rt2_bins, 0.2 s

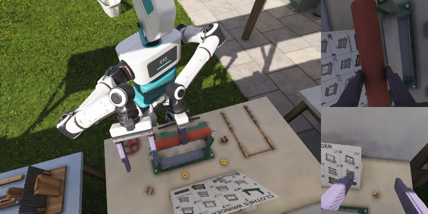R 482 -402 453, 53 -31 -79, -50 -87 0, 89. L 469 -181 291, 38 -19 -91, -80 42 -42, 47. Base. Camera 656 -399 1017, -46 30 -84, 66 75 -9

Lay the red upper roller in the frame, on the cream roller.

0 128 128 128 128 128 128 78 129 128 119 128 128 128 181 128 128 128
